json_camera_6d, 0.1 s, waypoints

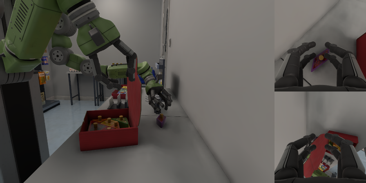R -39 -34 387, 43 76 48, -85 52 -5, 24, tips 18 -20 146, 18 20 147, -18 20 147, -18 -20 146. L 129 72 719, 36 78 -50, -88 11 -47, 24, tips 18 20 146, 18 -20 147, -18 -20 147, -18 20 147. Base. Camera 1083, 1 -97 -23
{"right": {"position": [-0.039, -0.034, 0.387], "rotation": [0.287, 0.386, -0.877, -0.853, 0.519, -0.051], "gripper": 0.024, "thumb": [0.018, -0.020, 0.146], "index": [0.018, 0.020, 0.147], "middle": [-0.018, 0.020, 0.147], "ring": [-0.018, -0.020, 0.146]}, "left": {"position": [0.129, 0.072, 0.719], "rotation": [0.313, -0.613, -0.725, -0.877, 0.107, -0.469], "gripper": 0.024, "thumb": [0.018, 0.020, 0.146], "index": [0.018, -0.020, 0.147], "middle": [-0.018, -0.020, 0.147], "ring": [-0.018, 0.020, 0.147]}, "base": [0.000, 0.000, 0.000]}

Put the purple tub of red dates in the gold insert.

{"right": {"position": [-0.039, -0.034, 0.386], "rotation": [0.288, 0.386, -0.877, -0.853, 0.519, -0.051], "gripper": 0.024, "thumb": [0.018, -0.020, 0.146], "index": [0.018, 0.020, 0.146], "middle": [-0.018, 0.021, 0.147], "ring": [-0.018, -0.020, 0.146]}, "left": {"position": [0.125, 0.075, 0.720], "rotation": [0.304, -0.607, -0.734, -0.885, 0.105, -0.454], "gripper": 0.025, "thumb": [0.018, 0.020, 0.146], "index": [0.018, -0.020, 0.147], "middle": [-0.018, -0.019, 0.146], "ring": [-0.018, 0.020, 0.147]}, "base": [0.000, 0.000, 0.000]}
